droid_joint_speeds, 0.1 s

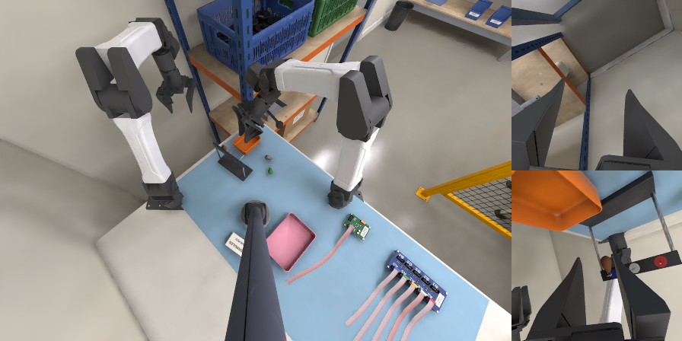R joints 42 21 92 56 38 -68, 273 40 95, -45 66 -60, -87 -48 12, 39. L joints 1 30 72 83 90 2, 397 295 101, -9 1 -100, -2 100 1, 75. Camera -100 0 620, 41 0 -91, 0 -100 0

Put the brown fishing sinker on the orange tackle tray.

[0.09, 0.07, -0.02, 0.01, -0.11, -0.33, 0.48, 0.00, 0.00, 0.00, 0.00, 0.00, 0.00, 0.00]
